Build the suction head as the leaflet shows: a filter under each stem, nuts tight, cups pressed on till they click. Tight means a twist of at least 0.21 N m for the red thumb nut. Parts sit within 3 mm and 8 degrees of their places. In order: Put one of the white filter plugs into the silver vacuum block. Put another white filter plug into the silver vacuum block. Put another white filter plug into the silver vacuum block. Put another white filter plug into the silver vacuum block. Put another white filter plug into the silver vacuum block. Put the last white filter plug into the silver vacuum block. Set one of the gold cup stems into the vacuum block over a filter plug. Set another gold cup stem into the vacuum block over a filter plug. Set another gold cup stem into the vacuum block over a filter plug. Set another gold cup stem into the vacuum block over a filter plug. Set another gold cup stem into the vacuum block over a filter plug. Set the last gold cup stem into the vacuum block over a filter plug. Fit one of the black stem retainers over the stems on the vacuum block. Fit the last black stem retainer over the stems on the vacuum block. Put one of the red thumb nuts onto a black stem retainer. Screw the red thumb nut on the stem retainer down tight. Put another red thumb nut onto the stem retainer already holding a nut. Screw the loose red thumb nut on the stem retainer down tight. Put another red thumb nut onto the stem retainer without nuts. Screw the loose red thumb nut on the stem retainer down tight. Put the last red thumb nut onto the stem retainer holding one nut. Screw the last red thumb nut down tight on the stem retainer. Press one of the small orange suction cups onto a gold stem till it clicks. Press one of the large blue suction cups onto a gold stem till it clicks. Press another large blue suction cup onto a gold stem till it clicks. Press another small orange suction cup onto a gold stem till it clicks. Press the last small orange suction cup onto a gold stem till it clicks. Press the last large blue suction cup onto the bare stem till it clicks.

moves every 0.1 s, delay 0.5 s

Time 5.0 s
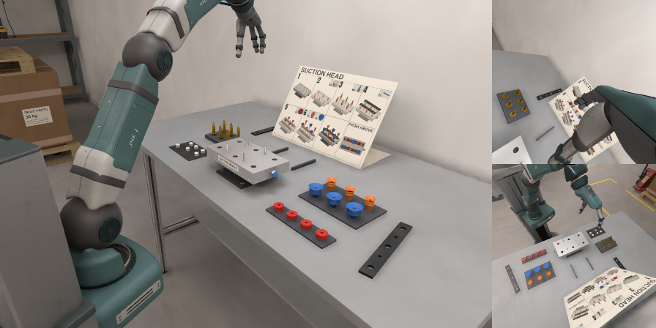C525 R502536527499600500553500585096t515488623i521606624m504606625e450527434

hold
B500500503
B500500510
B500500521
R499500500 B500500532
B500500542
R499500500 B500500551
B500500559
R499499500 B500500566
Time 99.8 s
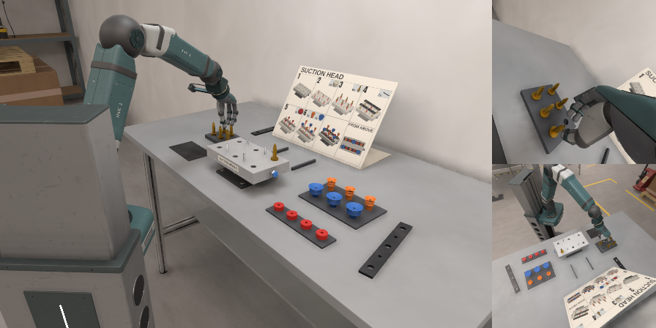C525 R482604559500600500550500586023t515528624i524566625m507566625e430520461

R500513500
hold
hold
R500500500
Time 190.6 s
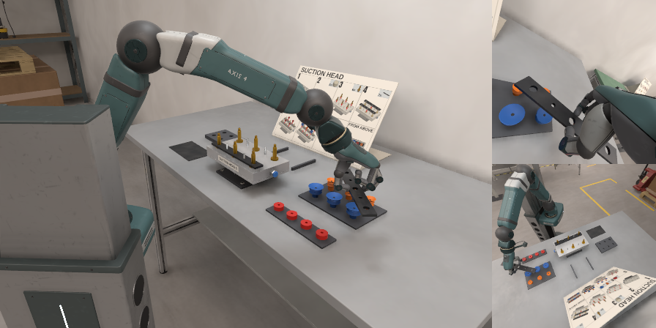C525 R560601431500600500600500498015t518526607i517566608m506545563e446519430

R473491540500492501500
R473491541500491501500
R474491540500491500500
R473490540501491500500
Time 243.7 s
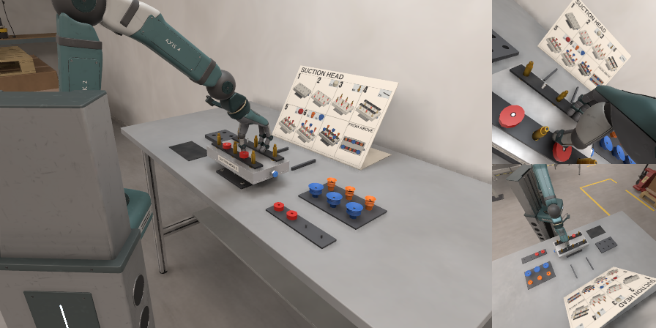C525 R507601491499600500586501550030t525525624i524569626m506570625e421500435

R485501508499496500500t500488503
R489501514499495501500t505487503
R493501517500496501500t509490503
R501501517500497500500t514497502
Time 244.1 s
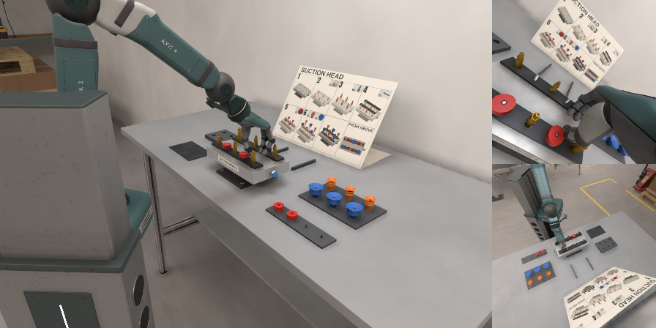C525 R505601485500600500588499548020t514535622i524569626m506570625e417499433

R509501514t514505501
R516501508501501500500t511510499
R519500503501503500500t506514499
R517500495501504500500t500515498
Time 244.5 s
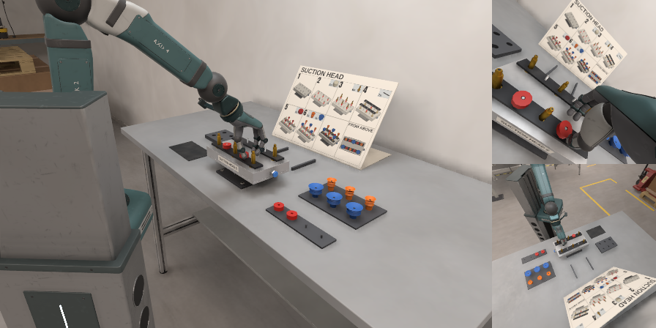C525 R500601488500600500585500552037t503518624i524569626m506570625e416499432

R512500488500504500500t498512499
R503500484500503499500t495506499
R495500483500502499500t493501500
R489500487t492497500
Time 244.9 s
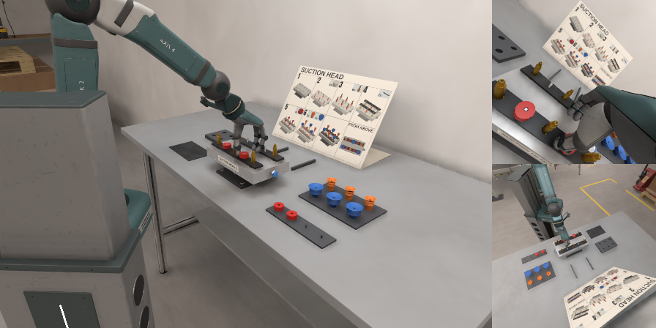C525 R504602492500600500585500553040t523515625i524569626m506570625e420500435

R486501491t490492502
R489502495t491486503
Rt492480505
Rt495476505
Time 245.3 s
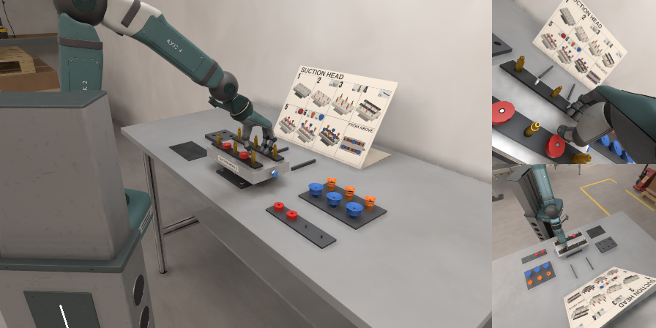C525 R508602488500600500588500548022t524533623i524569626m506570625e419500434

Rt499479503
Rt503484502
Rt504500500
R493500501498496499500t504505500i500502500m500502500
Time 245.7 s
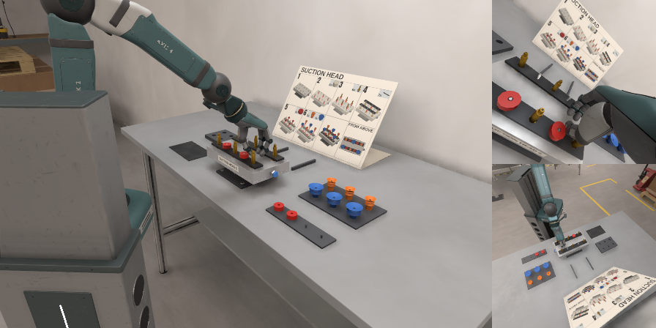C525 R504601485501600500588499548019t512536621i524569626m506570625e416499432

R482500503495489497500t503507499
R481500504491480493500
R488500504487473489500
R495501504486472486500
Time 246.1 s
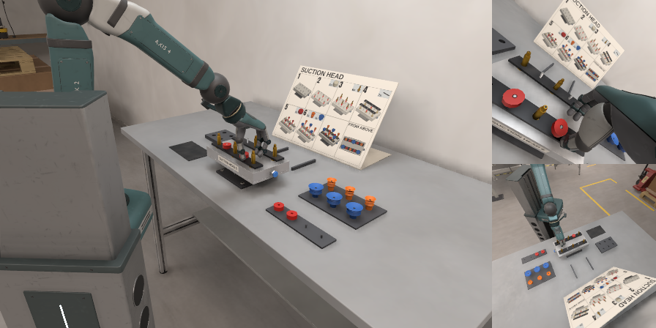C525 R503602485500600500588500548040t511515625i524569626m506570625e416499432

R496501503487475486500
R497501502491483489500
R498500501496492495500
hold
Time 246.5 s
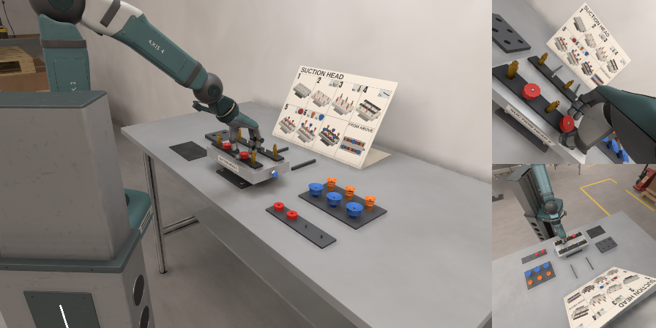C525 R498602485509599491576499565035t515522624i524571626m506572626e412499430

hold
Rt500501500i500497500m500498500
Rt500504500i500494500m500495500
Ri500494500m500495500
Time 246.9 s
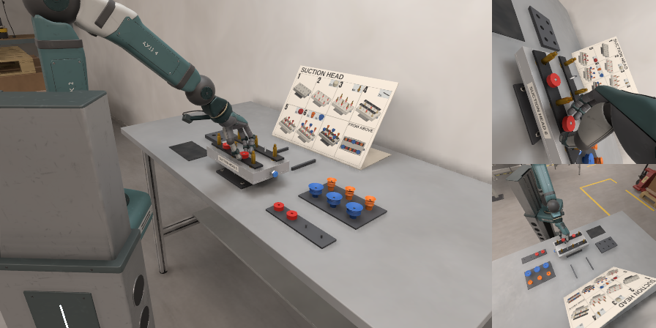C525 R497602485530594482552500585035t515522624i524571626m506572626e411499429

Rt500504500i500493500m500494500
R500500500501501501500t500504500i499499499m500494500
R500501500501502502500t500504500m500494500
R500501499501503502500t500504500m500500499
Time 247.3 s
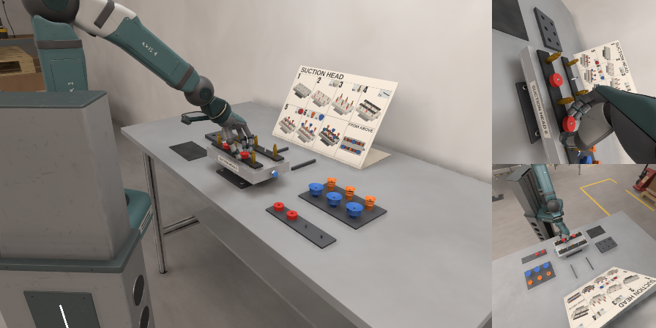C525 R497602486530594482552500586031t515523624i524569626m506570626e410499429

R501500499503508505500t501511497i499491498m500493497
R502500499506513508500t503523492i499485496m500487494
R503500499509518510500t504532486i498479493m499481491
R502499498510521511500m499483492
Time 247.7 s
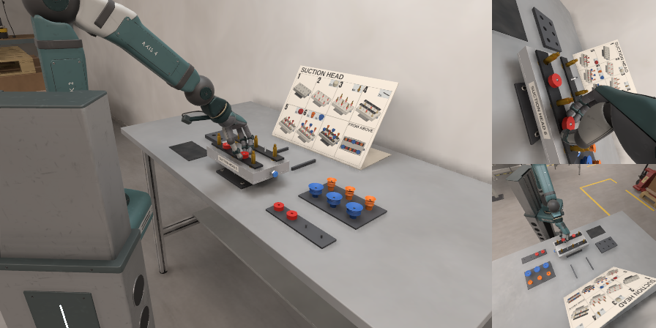C525 R497602486529594482553500585023t515527624i524567625m506565626e411499429

R502499498512523512500m499484493
R502499497514525511500t507531486i496483494
R502499496515526509500
R502500496516525508500
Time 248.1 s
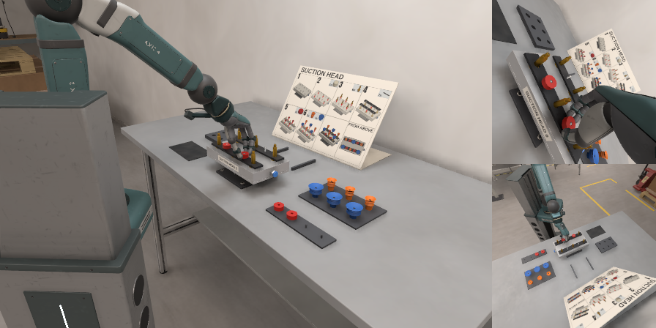C525 R498602486516598486567499574019t514530624i525565625m506563625e412499430

R501500496516525507500t512531487i497483494
R501500495517525505500
R500501495518523504500
R499501496516520502500t514531486
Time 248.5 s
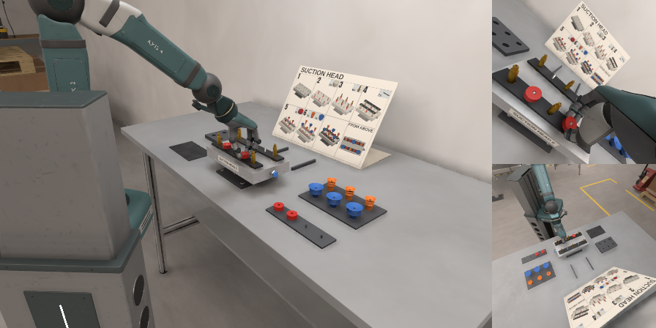C525 R498602486499600503588500547017t510531623i524563625m506563625e412499430

R500501497510512501500
hold
R500501499t516530487i496483493m499483493
hold
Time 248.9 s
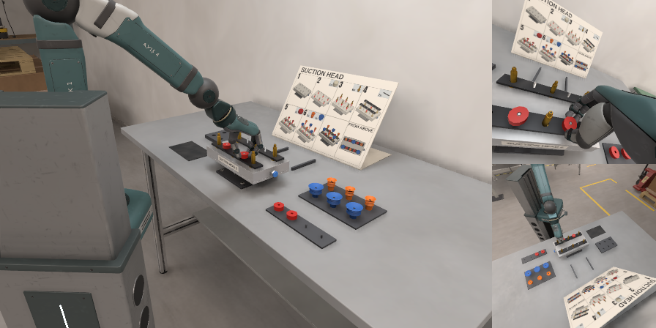C525 R498602485496596529599500513016t509531623i525562625m506563625e410499429

Rt513523492i497486495m499487495
R500500500499499500500t504508498i499495499m499495499
R500500501496496500500t499499500i500501500m499501500
R501500502491490500500t500497500i500503500m500503500
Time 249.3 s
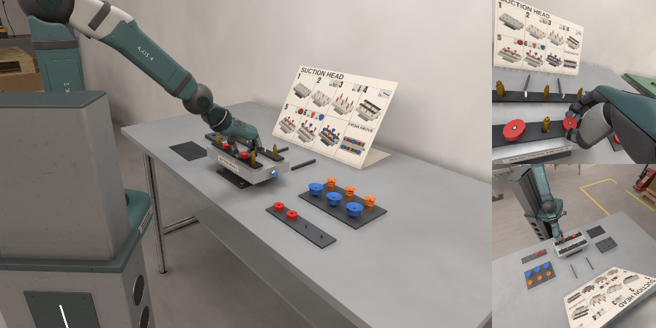C525 R498602485499593537600500504016t509532623i525562625m507563625e409499428

R501500502487484498500t500496500i500505500m500505500
R500499504481475495500t504493500i499507499m500507500
R499499505477467492500t505494501i499505499
R498500505476462488500t505497501i499502500m499502501
R497500505477460484500
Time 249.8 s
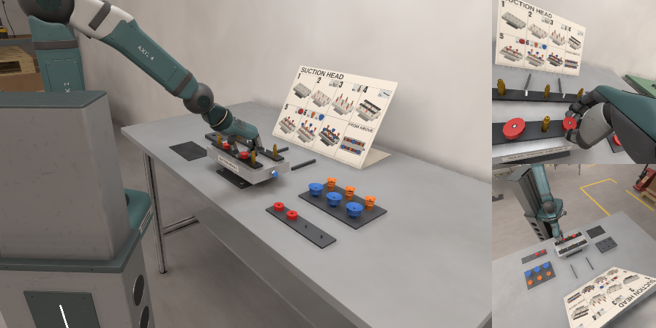C525 R498602485497594533600500509019t508530623i525564626m507565625e410499429

R495500504480462482500m500498500
R495501503483467482500
R497501502490480488500m500499500
Rt501500500
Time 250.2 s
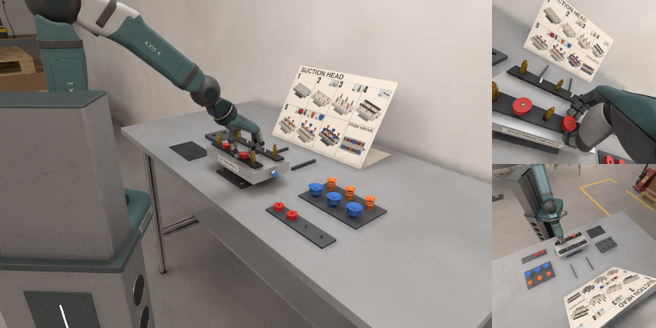C525 R498602485499600503588499547033t512523624i525570625m507571625e412499430

R499500501500499499500
R499500500500500500500
hold
hold
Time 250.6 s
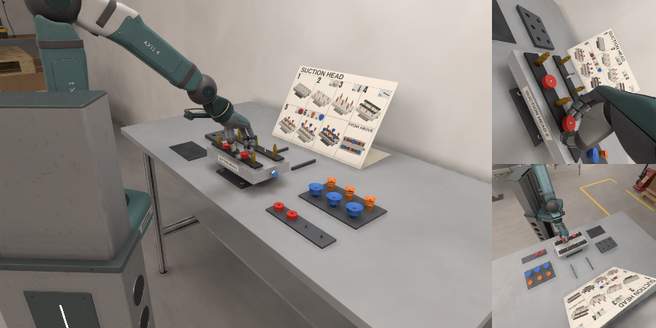C525 R498602485528594482554500584032t514523624i524570626m507570625e411499429

Rt500504501i500494500m500495500
hold
Rt500505500i500494500m500494500
R500500500500501501500t500506500i499499500m500494500
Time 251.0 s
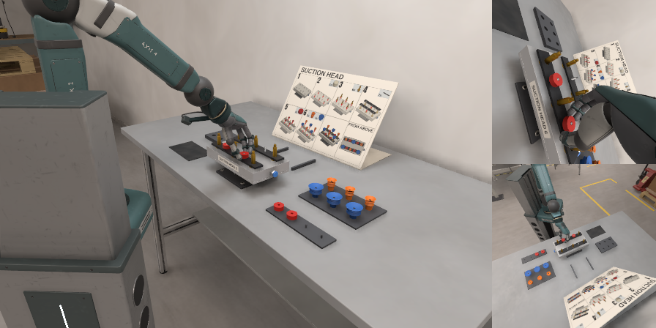C525 R497602485530594482552500586032t515523624i524570626m506570625e410499429

R500500500501502502500t500501499i499497499m500499499
R500500499502504502500t501513496i499490497m500494497
R501500499503508505500t503526490i498485495m499488494
R502500499505512508500t504535485i497480493m499484492
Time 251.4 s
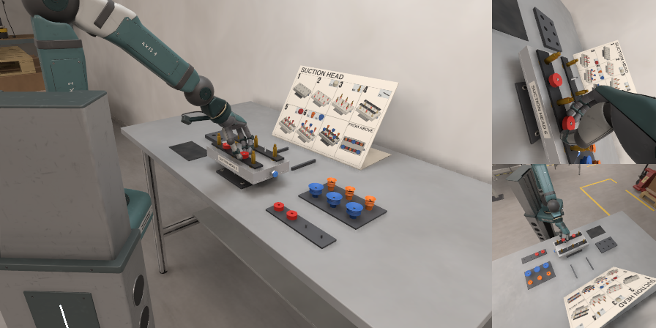C525 R497602486530594482552500585025t515527625i525567626m506565626e410499429

R502499499508517510500t504533486m499484493
R503499499511521511500t505530488i498482494m499486494
R503499498512524512500t507531487m499485494
R503499496513525511500t507529489i498488496m499486495
